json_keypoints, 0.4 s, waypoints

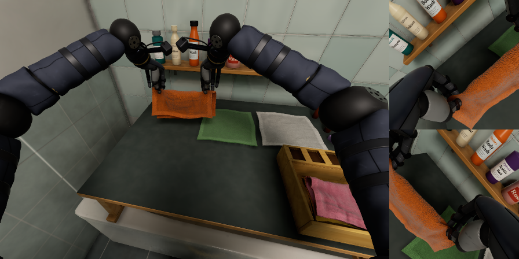R 653 -43 218, 0 0 -100, 99 13 0, 2, tips 17 43 122, 21 61 126, 4 60 125, -13 54 122, -27 56 109. L 676 138 206, 0 1 -100, -97 24 1, 1, tips 16 -44 122, 20 -61 126, 4 -59 125, -13 -54 121, -28 -55 109. Base. Head 0 40. Camera 136 0 462, 76 0 -65, 0 -100 0
{"right": {"points": [653.0, -43.1, 337.9, 642.3, -44.5, 217.9, 664.2, -41.5, 217.9], "thumb": [17.3, 43.1, 122.3], "index": [20.7, 60.6, 126.0], "middle": [4.1, 59.7, 124.9], "ring": [-12.6, 54.0, 122.0], "little": [-27.5, 56.3, 109.0]}, "left": {"points": [676.7, 136.8, 326.2, 666.1, 140.5, 206.3, 686.2, 135.5, 206.1], "thumb": [16.5, -44.3, 121.7], "index": [20.5, -61.4, 125.9], "middle": [4.2, -58.6, 124.9], "ring": [-12.7, -53.5, 121.1], "little": [-27.9, -55.3, 109.5]}, "base": [0.0, 0.0, 0.000], "head": [-0.001, 0.701]}

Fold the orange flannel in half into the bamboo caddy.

{"right": {"points": [614.7, -74.8, 352.4, 603.6, -76.4, 232.5, 623.3, -72.8, 232.3], "thumb": [19.0, 68.5, 109.1], "index": [19.8, 41.4, 118.8], "middle": [4.5, 52.0, 121.7], "ring": [-12.6, 54.7, 122.0]}, "left": {"points": [629.4, 105.9, 340.8, 617.5, 109.3, 221.0, 637.0, 105.1, 220.6], "thumb": [18.9, -67.6, 109.5], "index": [19.6, -42.0, 118.6], "middle": [4.7, -49.7, 120.8], "little": [-27.8, -55.3, 109.5]}, "head": [0.001, 0.703]}
